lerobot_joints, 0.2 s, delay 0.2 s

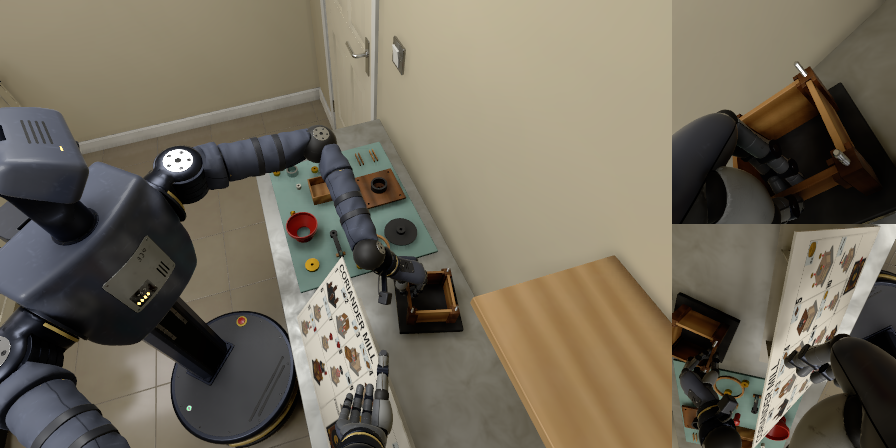R joints 89 14 -61 49 -72 98 -62, 623 8 375, -24 94 -24, 1 -25 -97, 96, tips 15 -12 123, 21 106 124, 4 106 125, -13 107 122, -28 104 102. L joints 76 52 -96 97 40 -70 90, 603 305 88, 2 -1 -100, -86 -51 -1, 3, tips 15 -37 125, 25 -54 126, 6 -56 125, -10 -43 56, -22 -42 51. Torso joints 758. Base. Camera 660 -136 1019, -29 50 -82, 91 41 -7
{"right_j1.pos": 89.0, "right_j2.pos": 14.1, "right_j3.pos": -61.4, "right_j4.pos": 49.0, "right_j5.pos": -72.0, "right_j6.pos": 97.5, "right_j7.pos": -62.0, "right_grip.pos": 100, "right_thumb_x.pos": 15.0, "right_thumb_y.pos": -12.0, "right_thumb_z.pos": 123.1, "right_index_x.pos": 21.1, "right_index_y.pos": 105.7, "right_index_z.pos": 124.2, "right_middle_x.pos": 3.9, "right_middle_y.pos": 106.3, "right_middle_z.pos": 125.3, "right_ring_x.pos": -12.5, "right_ring_y.pos": 106.7, "right_ring_z.pos": 121.6, "right_little_x.pos": -28.2, "right_little_y.pos": 104.4, "right_little_z.pos": 102.2, "left_j1.pos": 76.4, "left_j2.pos": 51.6, "left_j3.pos": -95.5, "left_j4.pos": 96.7, "left_j5.pos": 40.5, "left_j6.pos": -69.8, "left_j7.pos": 90.3, "left_grip.pos": 3, "left_thumb_x.pos": 15.0, "left_thumb_y.pos": -37.0, "left_thumb_z.pos": 124.8, "left_index_x.pos": 24.5, "left_index_y.pos": -53.6, "left_index_z.pos": 126.2, "left_middle_x.pos": 6.4, "left_middle_y.pos": -55.8, "left_middle_z.pos": 125.2, "left_ring_x.pos": -9.9, "left_ring_y.pos": -42.8, "left_ring_z.pos": 55.9, "left_little_x.pos": -21.9, "left_little_y.pos": -41.7, "left_little_z.pos": 51.0, "t1.pos": 758.3, "forward.pos": 0.0, "left.pos": 0.0, "turn_left.pos": 0.0}

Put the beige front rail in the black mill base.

{"right_j1.pos": 89.0, "right_j2.pos": 14.1, "right_j3.pos": -61.4, "right_j4.pos": 49.1, "right_j5.pos": -71.9, "right_j6.pos": 97.5, "right_j7.pos": -62.0, "right_grip.pos": 100, "right_thumb_x.pos": 14.9, "right_thumb_y.pos": -12.0, "right_thumb_z.pos": 123.1, "right_index_x.pos": 21.1, "right_index_y.pos": 105.6, "right_index_z.pos": 124.3, "right_middle_x.pos": 3.9, "right_middle_y.pos": 106.3, "right_middle_z.pos": 125.3, "right_ring_x.pos": -12.6, "right_ring_y.pos": 106.7, "right_ring_z.pos": 121.6, "right_little_x.pos": -28.2, "right_little_y.pos": 104.3, "right_little_z.pos": 102.2, "left_j1.pos": 76.4, "left_j2.pos": 51.6, "left_j3.pos": -95.6, "left_j4.pos": 96.7, "left_j5.pos": 40.4, "left_j6.pos": -69.8, "left_j7.pos": 90.3, "left_grip.pos": 13, "left_thumb_x.pos": 14.8, "left_thumb_y.pos": -31.4, "left_thumb_z.pos": 124.9, "left_index_x.pos": 24.0, "left_index_y.pos": -61.7, "left_index_z.pos": 126.3, "left_middle_x.pos": 6.3, "left_middle_y.pos": -62.3, "left_middle_z.pos": 125.2, "left_ring_x.pos": -10.0, "left_ring_y.pos": -42.4, "left_ring_z.pos": 56.8, "left_little_x.pos": -21.6, "left_little_y.pos": -41.8, "left_little_z.pos": 51.1, "t1.pos": 758.3, "forward.pos": 0.0, "left.pos": 0.0, "turn_left.pos": 0.0}
